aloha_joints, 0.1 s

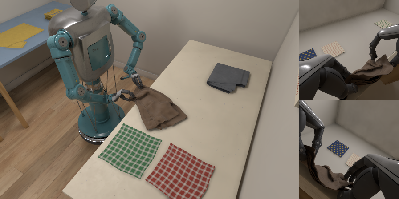R joints 32 19 -102 67 -95 -91 138, 420 -54 789, 94 27 -22, 21 6 98, 32, tips 16 21 124, 21 67 125, 5 69 125. L joints 40 36 -107 91 -89 -68 136, 411 68 787, 74 -44 -51, -44 25 -86, 2, tips 16 -37 125, 22 -53 126, 6 -54 126. Torso joints 310. Base. Camera 1067 -932 1852, -35 61 -71, 86 50 0
[0.703, 0.628, -1.865, 1.593, -1.553, -1.191, 2.369, 0.02, 0.016, -0.037, 0.125, 0.022, -0.053, 0.126, 0.006, -0.054, 0.126, 0.555, 0.329, -1.786, 1.172, -1.665, -1.581, 2.409, 0.33, 0.016, 0.021, 0.124, 0.021, 0.067, 0.125, 0.005, 0.069, 0.125, 0.310, 0.000, 0.000, 0.000]

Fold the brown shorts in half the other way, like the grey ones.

[0.703, 0.628, -1.865, 1.594, -1.553, -1.191, 2.368, 0.00, 0.019, -0.069, 0.110, 0.018, -0.028, 0.115, 0.005, -0.041, 0.119, 0.553, 0.327, -1.786, 1.166, -1.662, -1.578, 2.413, 0.25, 0.016, 0.026, 0.124, 0.021, 0.063, 0.125, 0.005, 0.065, 0.125, 0.310, 0.000, 0.000, 0.000]
